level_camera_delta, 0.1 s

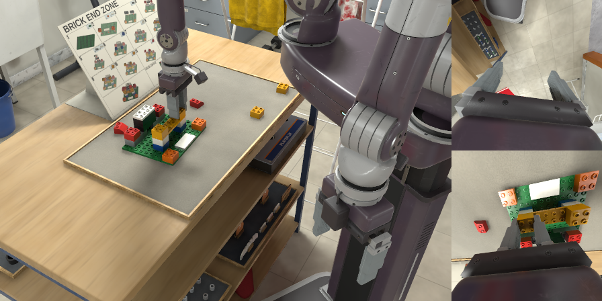R -124 753 1119, 1 100 0, -43 0 -90, 30. L 185 573 479, 0 100 0, 49 0 -87, 94. Base. Camera 832, 1 62 78, 100 -1 0

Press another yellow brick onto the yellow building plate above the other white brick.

R500500500500500500491 L500500500
